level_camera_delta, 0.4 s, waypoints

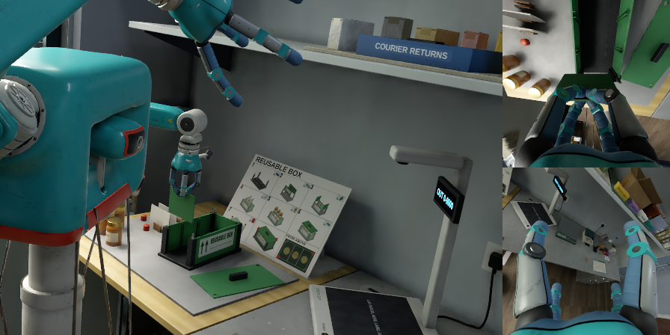R 21 35 709, 81 43 40, 42 4 -91, 126, tips 0 -73 123, 72 0 123, 0 72 123, -72 0 123. L -137 516 1567, -4 100 6, 99 3 11, 1, tips 0 7 122, 8 0 122, 0 -8 122, -8 0 122. Base. Camera 730, 3 26 97, 99 -12 0

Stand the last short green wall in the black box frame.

R500500500 L507504460501497501499t500472475i462500459m500539458r538500459
